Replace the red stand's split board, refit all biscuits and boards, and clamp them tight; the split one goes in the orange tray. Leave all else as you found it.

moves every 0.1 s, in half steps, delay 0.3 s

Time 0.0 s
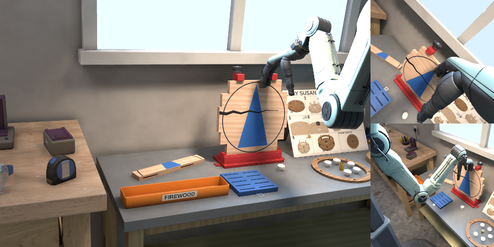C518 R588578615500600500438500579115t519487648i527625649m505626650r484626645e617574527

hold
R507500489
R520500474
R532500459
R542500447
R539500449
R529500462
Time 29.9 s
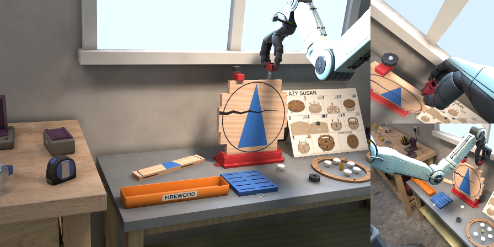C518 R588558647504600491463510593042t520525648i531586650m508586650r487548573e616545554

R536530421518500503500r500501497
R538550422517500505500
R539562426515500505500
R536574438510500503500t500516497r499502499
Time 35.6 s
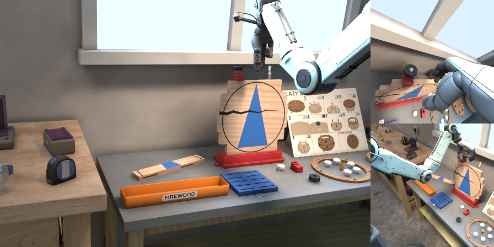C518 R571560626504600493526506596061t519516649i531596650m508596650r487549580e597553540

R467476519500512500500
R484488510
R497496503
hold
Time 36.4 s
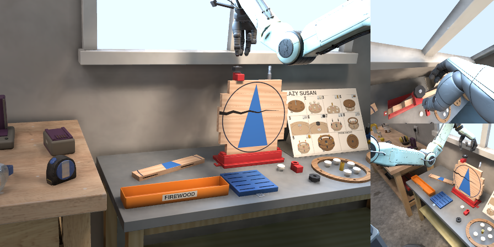C518 R554549636504599490542507590061t519516649i531596650m508596650r487549580e583533550

R494520500503526497500t500502500i500499500r500499500
R494518500501526496500t500506500i500496500m500497500r500500499
R493520502501526498500t500498500i500500499m500499500r500500501
R496526501501524498500i500501500
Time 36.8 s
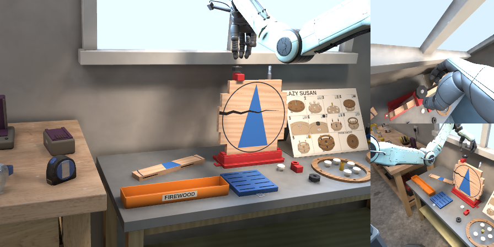C518 R553552636504600491555506583054t520520649i531593650m508594650r487549579e582532550

R496532499501522498500i500502500m500501500
R499538498501514498500
R501536498
R501524498
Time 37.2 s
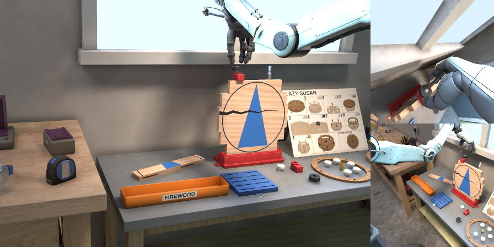C518 R552556636504599491569504573053t520520649i531592650m508592650r487548579e579528551

hold
hold
hold
Rt500502500i500498500m500499500
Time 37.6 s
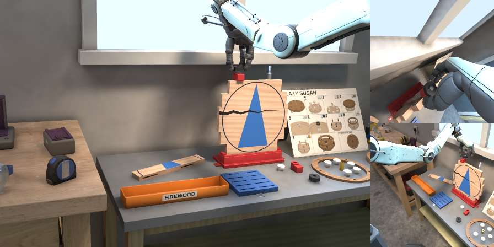C518 R552564636504599490573504568055t520519649i531593650m508593650r487548580e579529550

Rt500506500i500494500m500495500
Rt500509500i500491500m500492500
Rt500511500i500490500m500490500
Rt500511500i500490500m500489500
Rt500498500i500494500m500495500
Rt500504499i499497499m500499499
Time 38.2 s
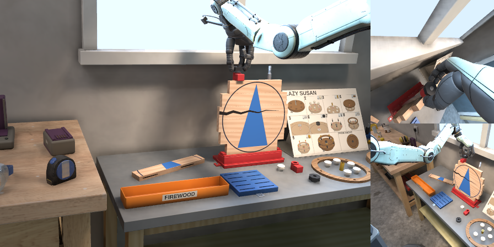C518 R552564636504599491573504568045t520524649i531587650m508589650r487548580e579529550

Rt501514497i499495498m500496498r500500497
Rt502523494i499492497m499493497r500500496
Rt502521495i499492498
R500498500500496500500i499490498m500492497r500500497
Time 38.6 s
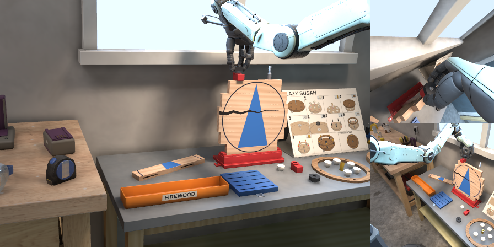C518 R552563636504599491573504568037t520525649i531581650m508582650r487548580e579529550

R502498501499472504500t502520495i498489498m500491497r500500497
R502498501498448506500t502522494m500490497r500500497
R502498501498434508500t501523494r500501497
R502500501498426508500t499519496i499491498m500492498r500501497
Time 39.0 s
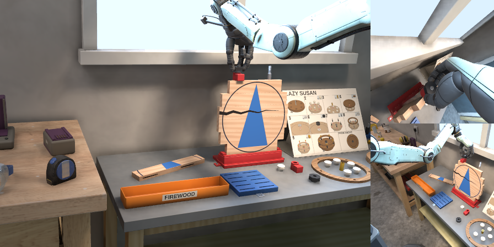C518 R552564636504599490572504569034t520529649i531582650m508583649r487548575e579529550

R502500501498420508500t499522494i499489497m500491497r500501497
R502500501495414509500m500490497r500501497
R502500501495412509500i498489497
R502500501497414510500r500501498
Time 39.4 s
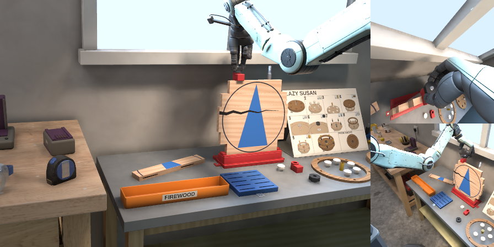C518 R552564636504599491532508594034t521529649i531581650m508582650r487549571e587541546

R502500501497416511500
R502498501495430509500
R504498501496462505500
hold
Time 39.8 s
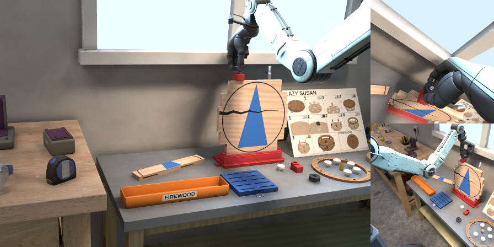C518 R552564636505599491467510594034t521529649i531581650m508582650r487550568e597546547

hold
R506498495t499519495i499491497m500492497r500501500
R507498490500500500500t499508499i499496499m500496499
R494498477t500499500i500499500m500499500r500499500
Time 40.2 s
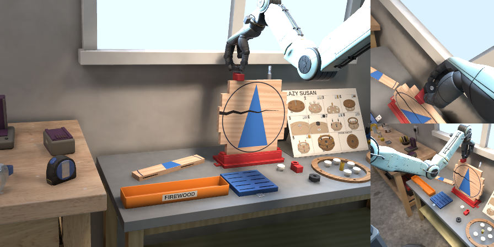C518 R552564636504599491438510578034t521529649i531581650m508582650r486551567e601544550

R482496463t500498500i499499500m500499500r500499500
R484496449t501497500
R497496443t500497500i500501500m500494498
R520496448t500496500i500503500m500491497
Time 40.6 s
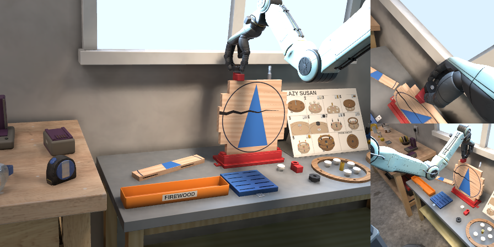C518 R552563635504600492438509578035t521530649i532583650m508585650r486552567e601546549

R544496459t500494500i500507500m499492497r500499502
R556496481t499492500i500510500m498497497r500499506
R557498505t499494500r500500508
R551506524t499497500m498504499r500499507
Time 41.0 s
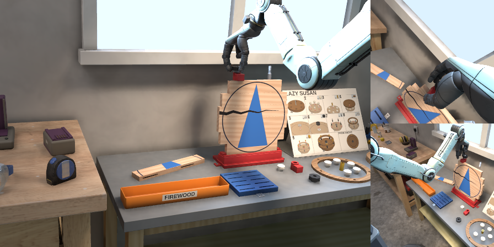C518 R550562624504600492437509578042t521527648i531583650m509594652r487551567e601551543

R542510534m498506501r500499506
R528510538m499507502
R518510543
R502510549i500509501m501501501r500500501
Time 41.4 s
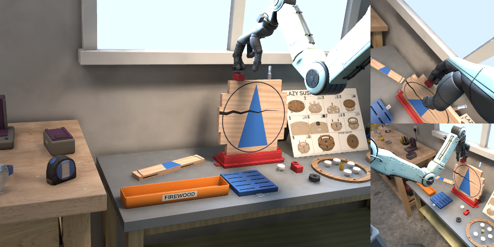C518 R561561623503600492438508578051t520519648i531593650m508587647r487549575e606553543

R481512549i500511501
R460510534i501513501
R448508512i501512500
R450502487i502508500
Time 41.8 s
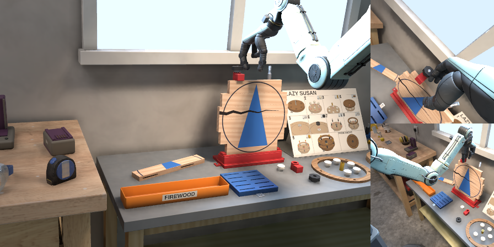C518 R566561630503600491438509578051t520519648i530584649m507593649r487548579e608549548

R457498470i502503500
R464496468i501499500
R468498469i500496500
R476500461i499494500m501494499
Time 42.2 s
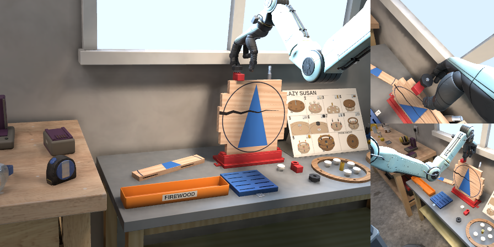C518 R557563635504599491438510578058t520519648i530600650m508593650r487548579e604546550

R489498453m501492499
R515496452i500497500m501490499
R537494461i500498500m500488498
R551496484m499488498
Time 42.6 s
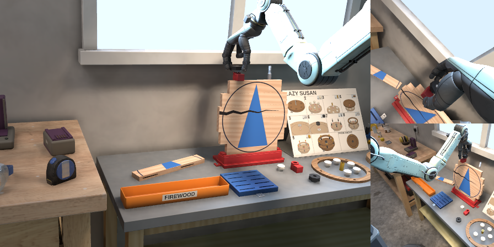C518 R551562629504600491438509578060t519519648i531596650m508600651r487548579e600548546

R556500509m498491498
R553504525m498497500
R544508534m498503501
R530510538m498506502
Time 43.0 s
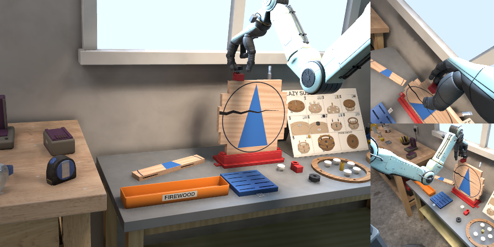C518 R555561620503600492437509577053t519519648i531593650m511590649r487548579e603553542

R520510544i500505500m499505501
R502512549i500508501m500504501
R481512549i500511501m501503500
R462510535i501513501m501502500
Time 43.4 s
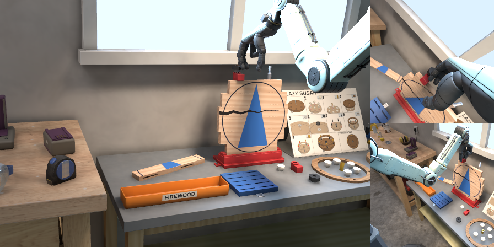C518 R564560625503600492438509578049t519519648i531587649m508587649r487548579e608552545

R448508513i502513501
R449502489
R457498470
R464496468i501499500
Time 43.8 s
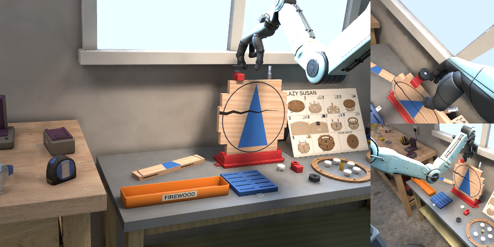C518 R563562636503599490438510578053t519519648i529592650m508592649r487548579e607546550

R468498469i500496500
R476498461i500494500m500494499
R491498453m500492499
R516496453i500497500m500490499
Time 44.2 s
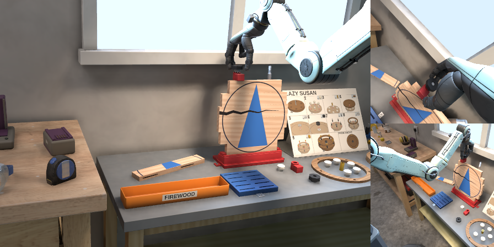C518 R553562632504600491439509578060t519519648i531599650m508598650r487548579e602546548

R538494464m500489499
R552496487m499488498
R556500509
R553504525
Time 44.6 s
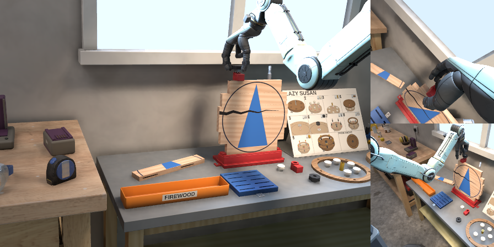C518 R550561623504600492438509578058t519519648i531594650m509599650r487548579e601551544

R544508534m498502501
R530510538m498505502
R522510544i499504500m498505502
R503512551i499508501m500505501
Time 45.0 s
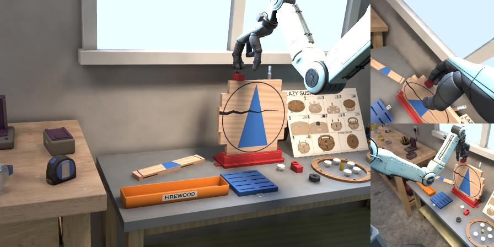C518 R561560622503600492438508578050t519519648i531593650m509584648r487548579e606553543

R482512551i500511501
R462512535i501513501m501502500
R448508513i502512501
R449502489i502507500
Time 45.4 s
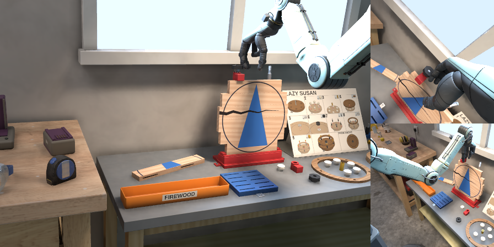C518 R566560630503600491438509578049t519519648i530585649m507590650r487548579e608549548

R457496470
R466496469i501498500
R467498471i500497500
R476498461i500495500m501494499
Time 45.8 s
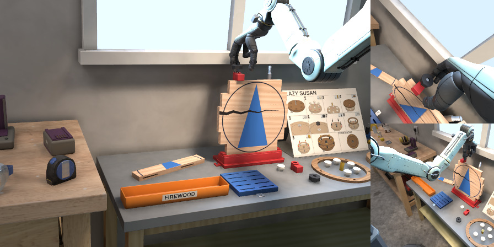C518 R557562635504599490438510578057t519519648i530599650m508593650r487548579e604545550

R491496453i500495500m501492499
R516494455m501490498
R538496464m500489498
R553498485m499489498
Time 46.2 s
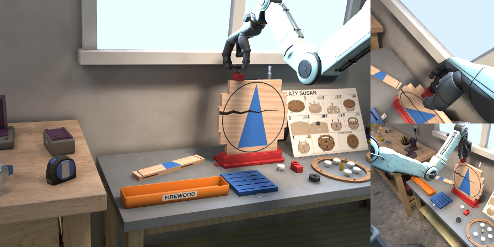C518 R550562629504600491438509578060t519519648i531596650m508599651r487548579e600548546

R556500509m498492498
R553504527m498496499
R544508534m498502501
R530508538m499504502
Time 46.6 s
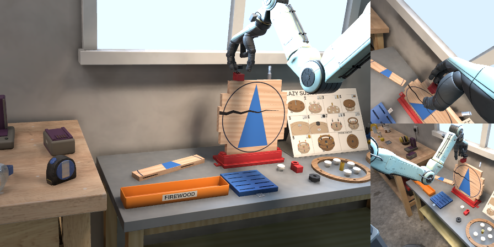C518 R555560620503600492437509577053t519519648i531593650m511590649r487548579e603553542

R522510544i499504500m499504502
R502510549i499508501m500505501
R481512549i500511501
R462510535i501513501
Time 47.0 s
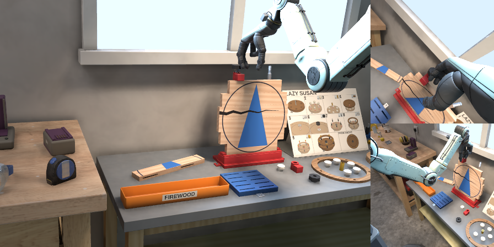C518 R565560626503600491438509578048t519519648i531586649m508587649r487548579e608551546

R452506513i502509500
R452500487i502504500
R461498476i502499500
R476498489i501497500
